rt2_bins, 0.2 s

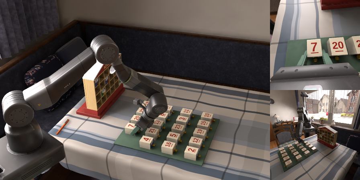R 542 -192 28, -20 54 -82, 94 35 0, 45. Base. Camera -463 -1225 1134, 60 61 -52, 69 -72 -5

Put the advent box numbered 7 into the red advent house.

0 128 128 145 129 128 128 160 128 128 128
